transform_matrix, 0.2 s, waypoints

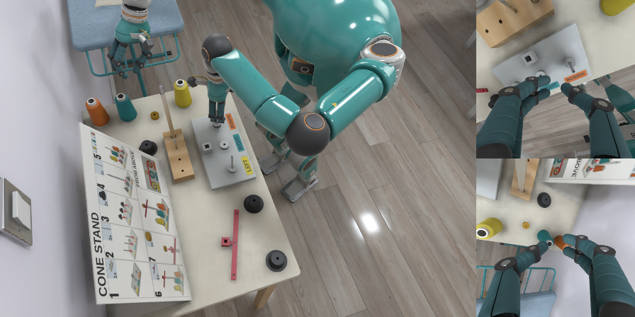R 593 -180 251, 37 4 -93, 93 5 37, 22, tips 0 -20 145, 12 19 146, -12 19 147. L 431 1 126, 2 4 -100, -74 -67 -4, 16, tips 0 17 145, 12 -16 147, -12 -16 146. Base. Camera 784 523 964, -31 -38 -87, -79 61 2
right matrix: -0.066 0.927 0.369 0.593 0.998 0.053 0.045 -0.180 0.022 0.371 -0.928 0.251; gripper: 0.022; thumb: 0.000 -0.020 0.145; index: 0.012 0.019 0.146; middle: -0.012 0.019 0.147
left matrix: 0.667 -0.745 0.025 0.431 -0.745 -0.666 0.038 0.001 -0.012 -0.044 -0.999 0.126; gripper: 0.016; thumb: 0.000 0.017 0.145; index: 0.012 -0.016 0.147; middle: -0.012 -0.016 0.146
base: 0.000 0.000 0.000

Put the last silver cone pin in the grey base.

right gripper: 0.023; index: 0.012 0.019 0.147
left matrix: 0.775 -0.632 0.007 0.440 -0.632 -0.773 0.056 0.011 -0.030 -0.048 -0.998 0.125; thumb: 0.000 0.018 0.145
